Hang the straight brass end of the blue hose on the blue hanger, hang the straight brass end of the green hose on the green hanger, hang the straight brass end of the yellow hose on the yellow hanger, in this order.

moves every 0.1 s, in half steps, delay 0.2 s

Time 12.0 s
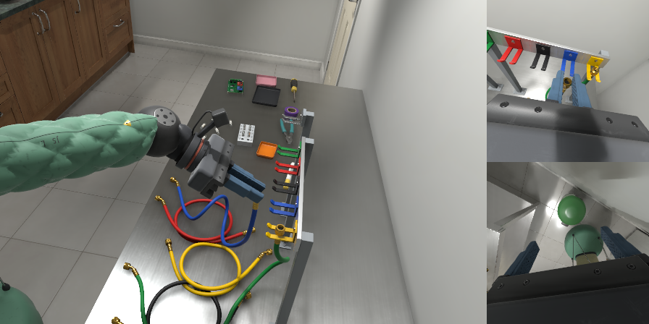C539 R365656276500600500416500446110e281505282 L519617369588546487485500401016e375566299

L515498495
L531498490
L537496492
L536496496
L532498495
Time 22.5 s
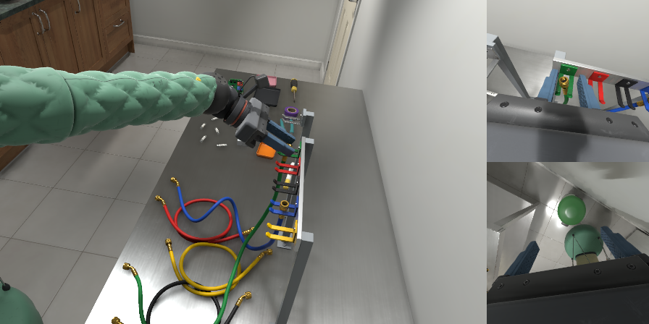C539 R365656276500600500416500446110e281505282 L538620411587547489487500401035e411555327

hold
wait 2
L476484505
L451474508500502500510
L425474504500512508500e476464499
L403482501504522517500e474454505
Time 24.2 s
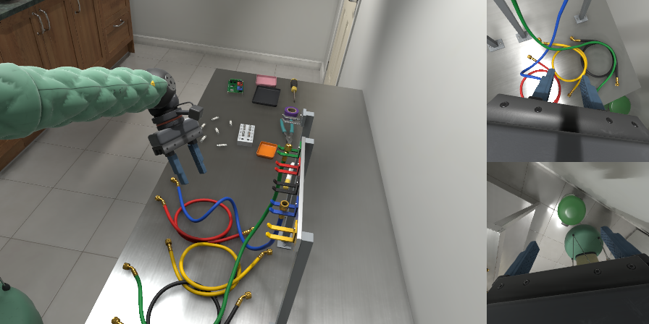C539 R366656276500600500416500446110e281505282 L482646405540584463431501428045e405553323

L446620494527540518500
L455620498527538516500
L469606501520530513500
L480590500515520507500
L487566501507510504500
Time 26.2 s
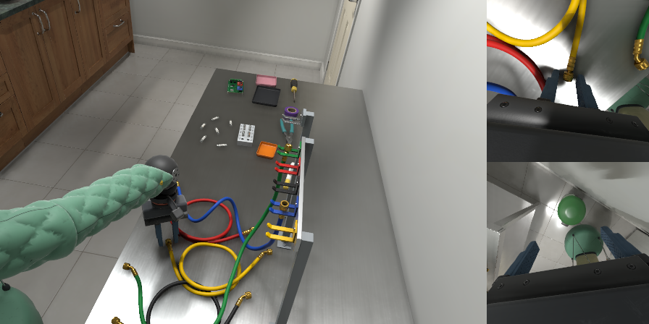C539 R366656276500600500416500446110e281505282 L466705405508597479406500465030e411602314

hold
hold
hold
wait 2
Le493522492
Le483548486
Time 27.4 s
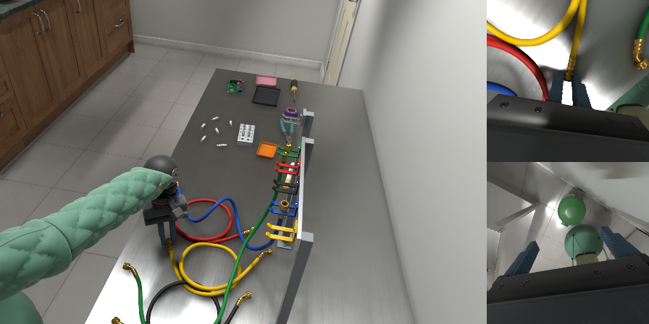C539 R366656276500600500416500446110e281505282 L466705406508598479406500465016e407614311

Le474576498
L498496502e473578500
Le474576505
Le472578506
Le472576508
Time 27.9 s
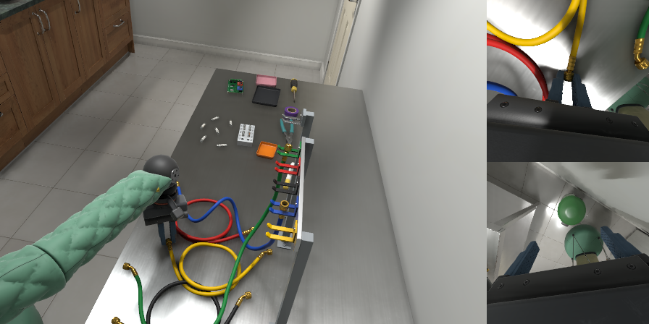C539 R366656276500600500416500446110e281505282 L466705406508598479406500465016e400634310

Le473574510
L498484500500502500500
L498464500502506500500e499492496
L498446500508516502500
L500438498518528504500
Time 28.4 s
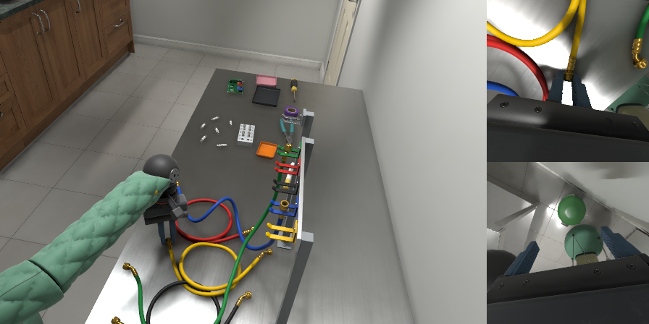C539 R366656276500600500416500446110e281505282 L466703405507598480406500466016e394651312

L504430491526538504500
L510426484528542504500
L515424477528544502500
L518426473529546498500e460538495
L523426468531548497500e454558502
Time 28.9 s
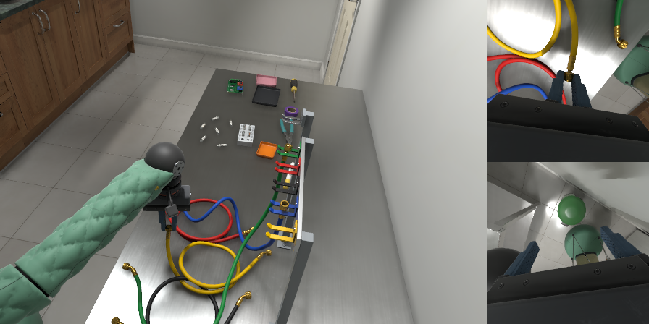C539 R366656276500600500416500446110e281505282 L468686403500600498400500496016e390651310

L526430465530546494500e461566512
L531432462528546492500e462534496
L531436460527546488500e462510486
L536434457526546485500
L537436455526546483500
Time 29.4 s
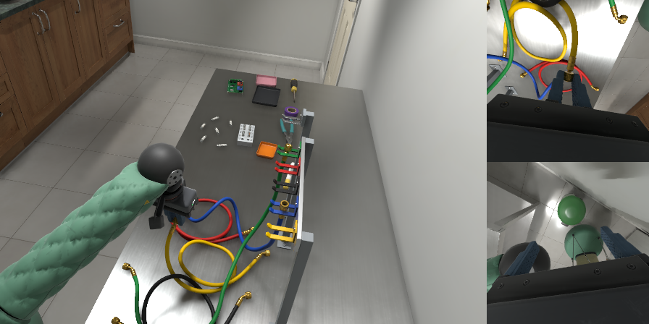C539 R366656276500600500416500446110e281505282 L476667394510596524407500538016e380662309

L540436456525548481500e473542510
L541438454521546478500e480548518
L543438452520546476500
L544438450518546475500
L544438448516546475500
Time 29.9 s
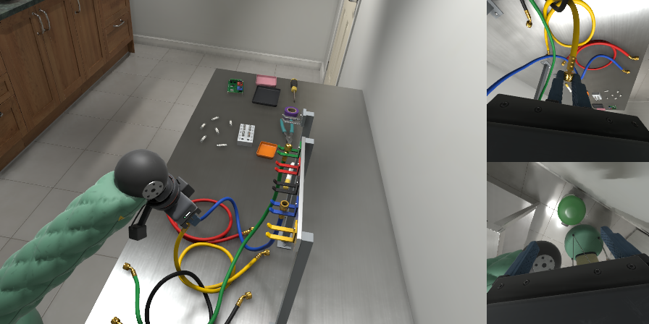C539 R366656276500600500416500446110e281505282 L487651381539585536432500573016e373668309

L547438447514546472500
L549438447513548470500
L548440449509546469500
L550436450507546469500
L552438452505546468500
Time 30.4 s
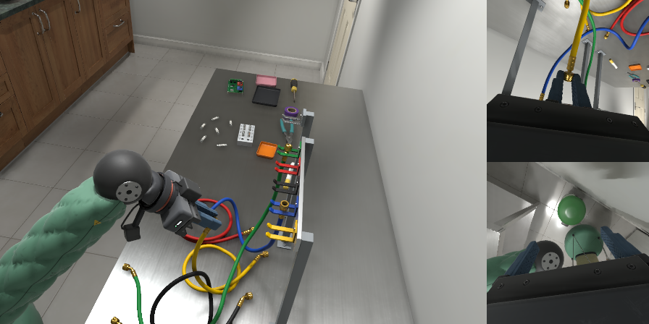C539 R366656276500600500416500446110e281505282 L500636367571567523469500595016e371673311

L550440458500544471500
L549442464499538475500e534492512
L542448475498528481500e532484505
L531460482497520487500
L516474491498512491500
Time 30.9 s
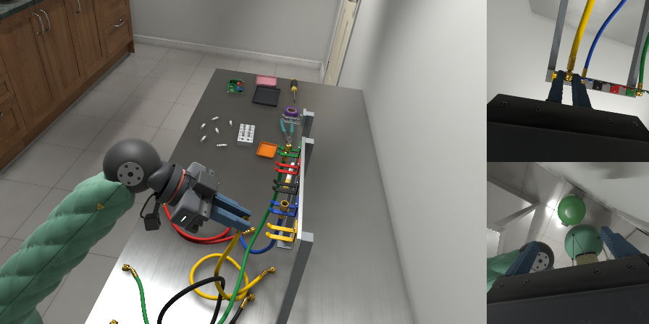C539 R366656276500600500416500446110e281505282 L515620354589546493508500600016e380673315

L504486499
L498494502
hold
hold
hold
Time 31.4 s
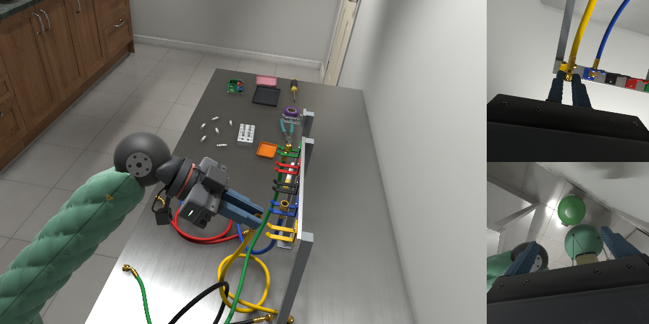C539 R366656276500600500416500446110e281505282 L518617353590542488513500599016e382673317

hold
hold
hold
hold
hold
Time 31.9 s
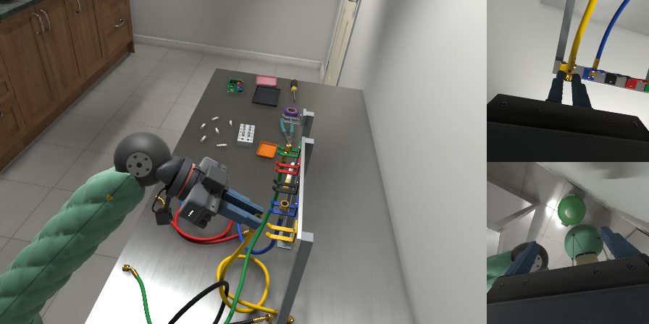C539 R366656276500600500416500446110e281505282 L518617353590542488513500599016e382673317

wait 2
L513496499
L528498496
L534498495
L536496496
L532496495
L528500496
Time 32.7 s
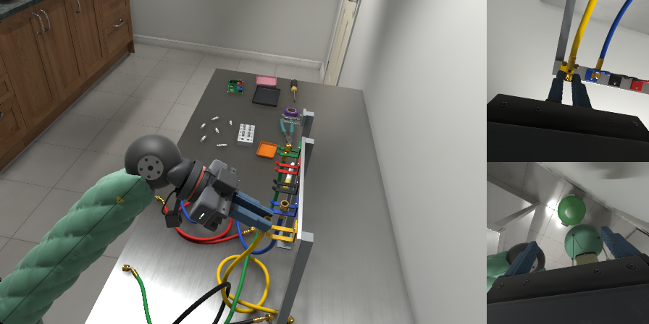C539 R366656276500600500416500446110e281505282 L523618352590543488513500599016e385672318

L517506498
L508512500500500498520
hold
L498500502
hold
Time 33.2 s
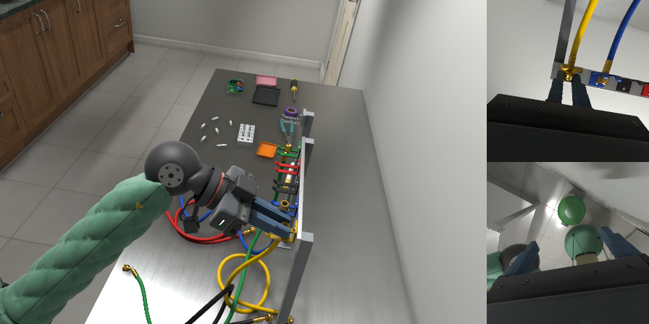C539 R366656276500600500416500446110e281505282 L530620351590542488513500599016e388672320

hold
L498496502
hold
hold
hold
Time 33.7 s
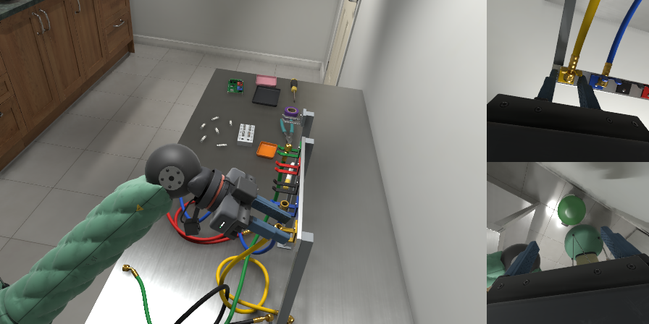C539 R366656276500600500416500446110e281505282 L530620351590542488513500599036e388672320

hold
hold
L496494501
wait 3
L477486503
L454476506
L428464509
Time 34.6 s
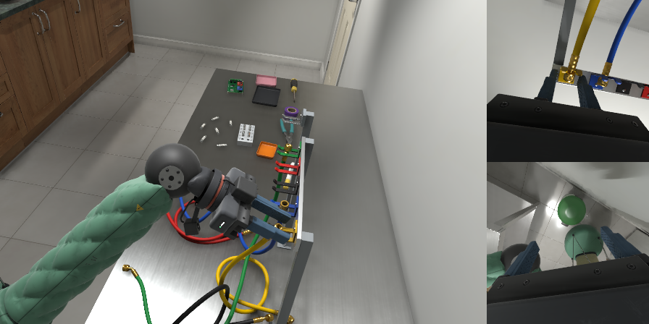C539 R366656276500600500416500446110e281505282 L530620351590542488513500599036e388672320

L413456512
L413454514
L419458513
L439468509
L460478505
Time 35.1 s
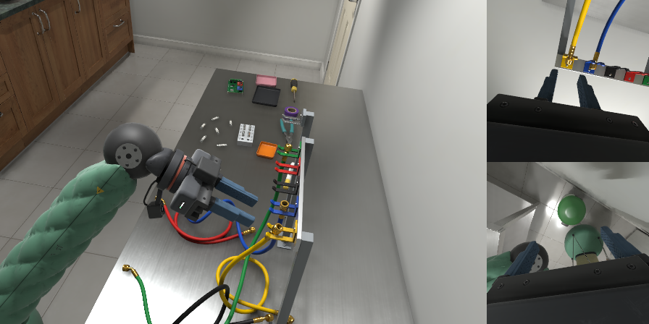C539 R365656276500600500416500446110e281505282 L512612354590542488513500599036e381671315

L479488504
hold
hold
hold
hold
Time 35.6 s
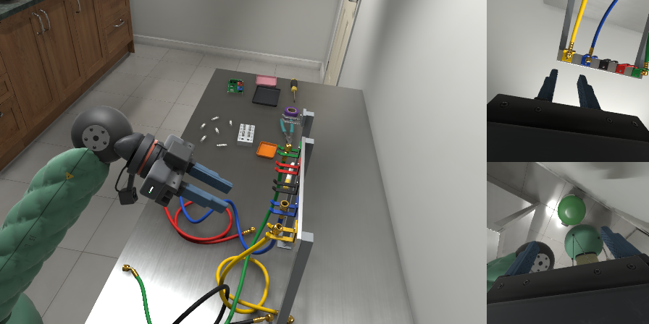C539 R366656276500600500416500446110e281505282 L503608355590542488513500599036e378670313

hold
L496496501
hold
hold
hold
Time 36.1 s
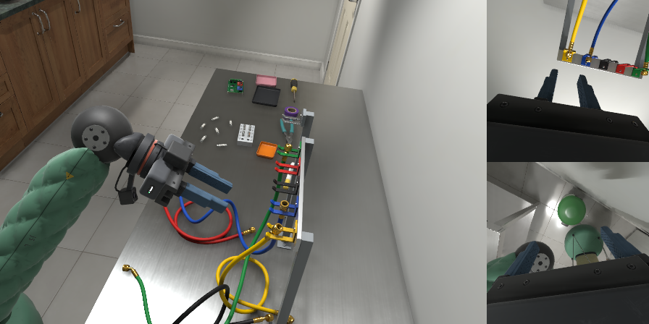C539 R366656276500600500416500446110e281505282 L503608355590542488513500599036e378670313

hold
hold
hold
hold
hold
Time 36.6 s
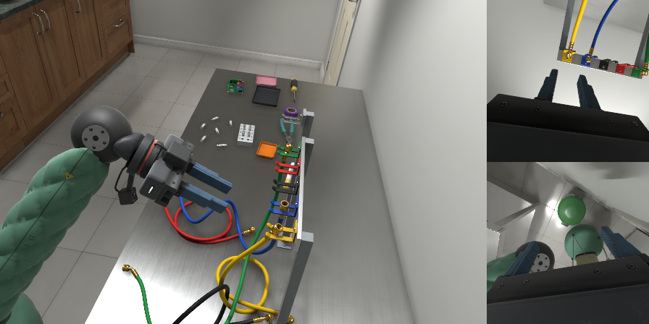C539 R366656276500600500416500446110e281505282 L503608355590542488513500599036e378670313

done
